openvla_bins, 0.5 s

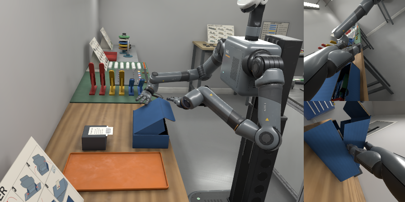R -72 53 1558, -52 83 -19, 7 -18 -98, 47, tips 69 89 86, 34 150 87, 6 156 97, -22 147 93. L 146 71 1387, -15 76 64, 25 65 -72, 47, tips 72 -87 86, 34 -146 93, 6 -156 98, -22 -147 93. Base. Camera 693, 5 -93 -37

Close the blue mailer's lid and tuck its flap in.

128 128 128 128 128 128 133 129 126 128 128 125 132 128 128 128 128 128 128 128 128 128 128 128 128 124 128 128 128 128 128 128 128 128 128 128 128 128 128 128 128
